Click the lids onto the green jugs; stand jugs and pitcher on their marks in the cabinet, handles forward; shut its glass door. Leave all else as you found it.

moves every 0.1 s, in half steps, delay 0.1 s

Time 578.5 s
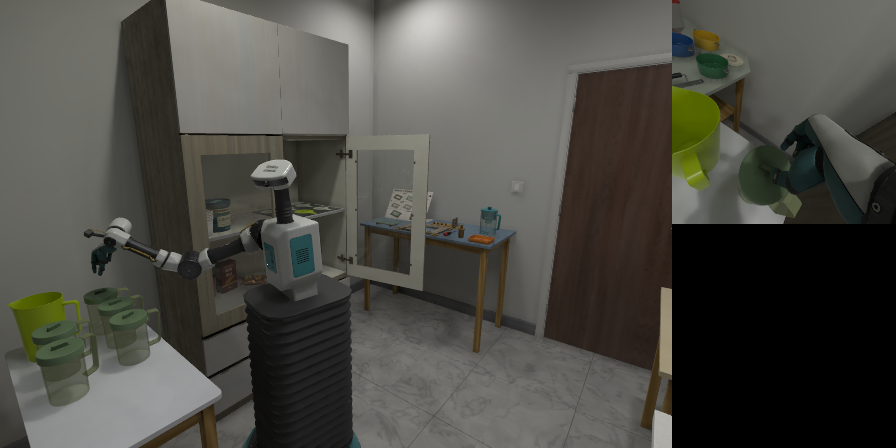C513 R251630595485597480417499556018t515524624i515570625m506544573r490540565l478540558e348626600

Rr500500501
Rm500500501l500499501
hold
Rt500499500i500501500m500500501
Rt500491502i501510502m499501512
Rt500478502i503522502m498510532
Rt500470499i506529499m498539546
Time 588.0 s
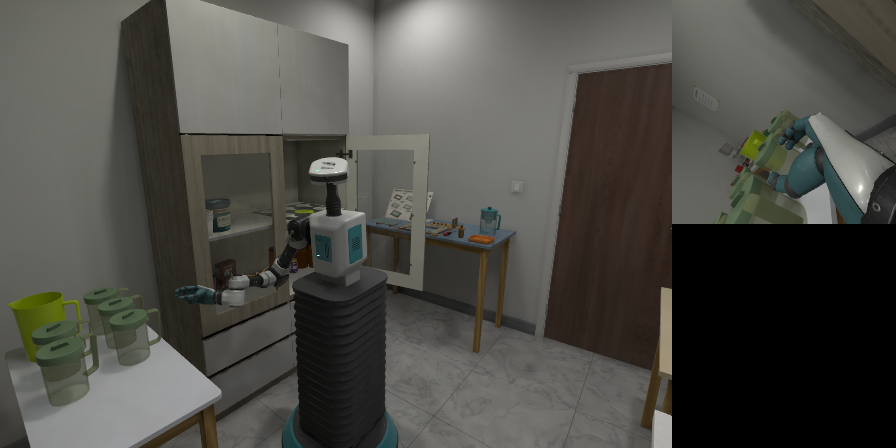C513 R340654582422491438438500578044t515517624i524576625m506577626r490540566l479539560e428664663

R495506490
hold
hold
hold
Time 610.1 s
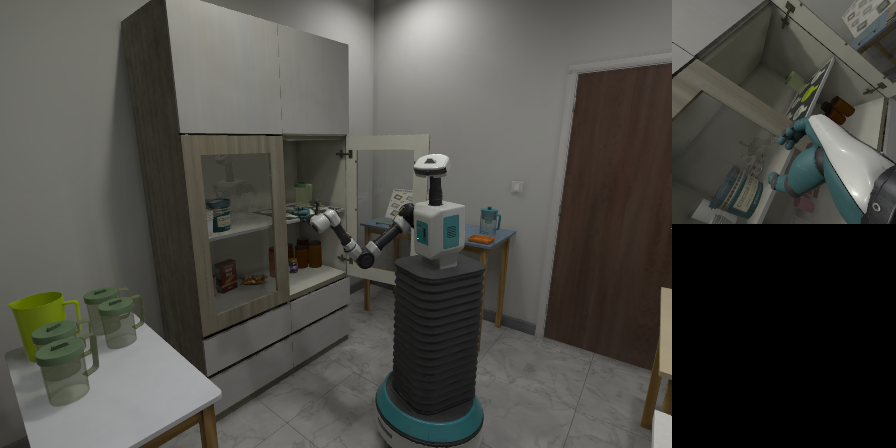C513 R445589696407491534535500594044t515517624i524577625m506576625r490540566l479539559e536648682

B530478521
B534475524
B538472527
B542470530
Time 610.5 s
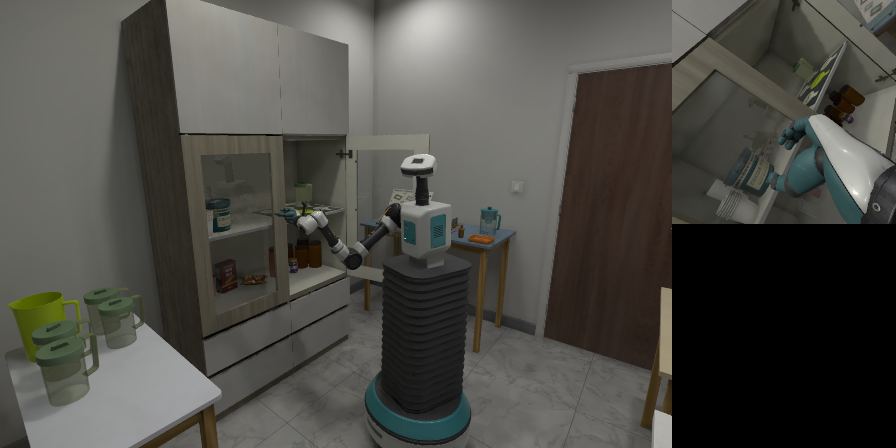C513 R427589688404491528528500596044t515517624i524577625m506576625r490540566l479539559e520648679

B545468532
B547466534
B549464535
B550464536
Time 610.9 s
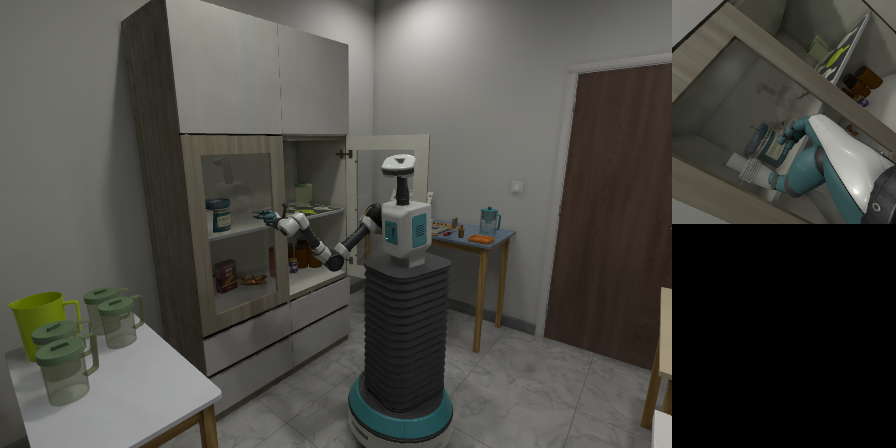C513 R402589674402492519519500598044t515517624i524577625m506576625r490540566l479539559e496648674

B551463536
B552463537
B553463537
B552463536
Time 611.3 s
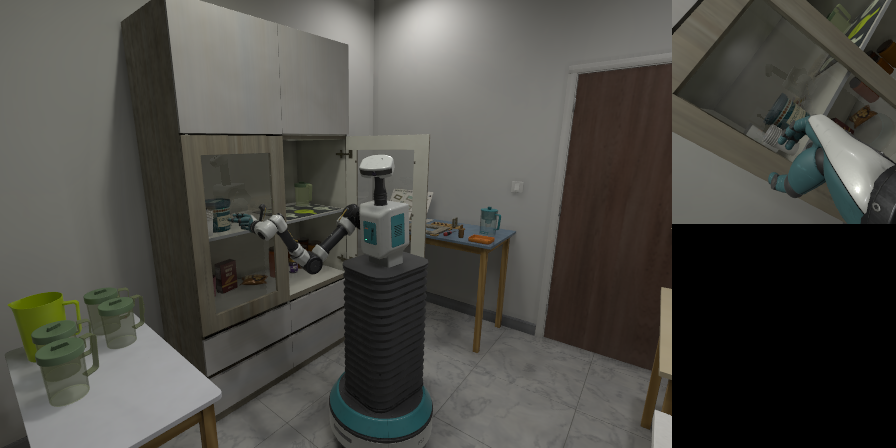C513 R375589655401491508508500600044t515517624i524577625m506576625r490540566l479539559e469648665

B551464536
B550464536
B547466534
B544467531
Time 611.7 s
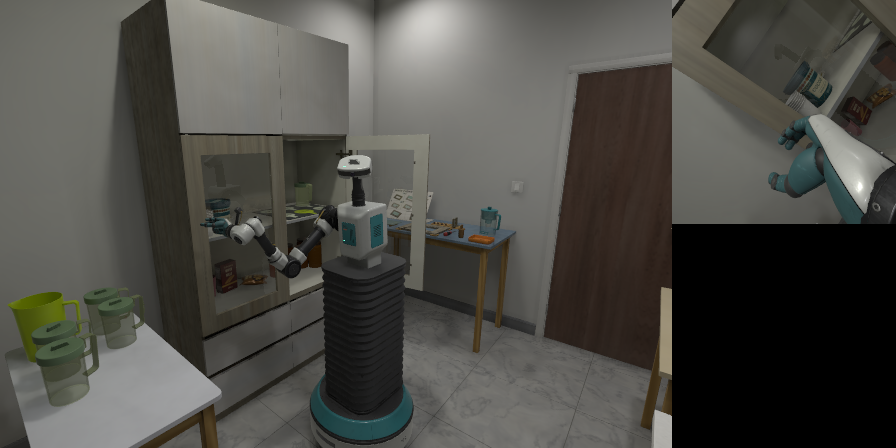C513 R351589633400492498498500600044t515517624i524577625m506576625r490540566l479539559e443648654

B543469530
B540472528
B535475525
B531477522
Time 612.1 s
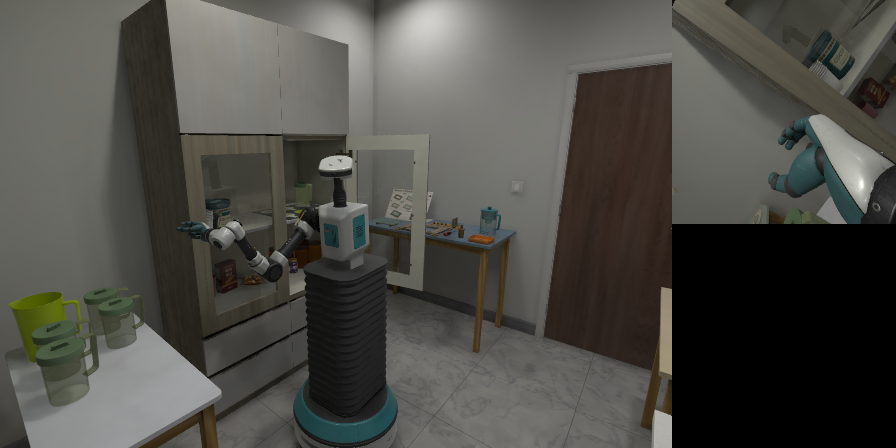C513 R333589614401492490490500599044t515517624i524577625m506576625r490540566l479539559e423648642

B527480519
B522483516
B517487513
B513490510
